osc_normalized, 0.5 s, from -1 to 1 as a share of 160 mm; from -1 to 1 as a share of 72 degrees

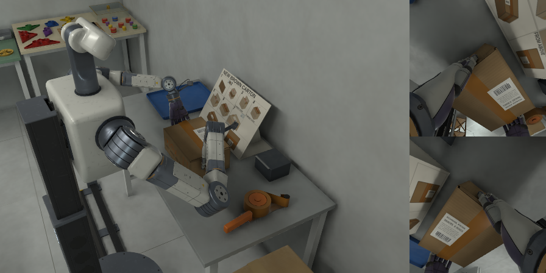R 515 44 128, 10 89 -44, 4 -44 -89, 31, tips 55 104 74, 27 145 95, 4 155 100, -18 147 95, -40 124 84. L 529 213 129, -2 -90 -43, -12 -43 90, 31, tips 55 -105 73, 27 -145 95, 4 -155 100, -18 -146 96, -40 -123 85. Base. Camera -204 -1062 1154, 44 68 -59, 84 -54 0

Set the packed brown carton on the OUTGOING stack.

[-0.001, 0.000, 0.474, 0.000, 0.000, 0.000, 0.43, 0.000, 0.000, 0.000, 0.005, -0.004, 0.008, -0.002, -0.014, 0.008, 0.006, -0.009, 0.011, -0.003, -0.005, 0.006, 0.001, 0.002, 0.474, 0.000, 0.000, 0.000, 0.37, 0.012, 0.010, 0.005, 0.002, -0.005, -0.015, -0.001, 0.011, 0.012, 0.000, 0.007, 0.007, 0.000, 0.000, 0.000, 0.000, 0.000, 0.000]
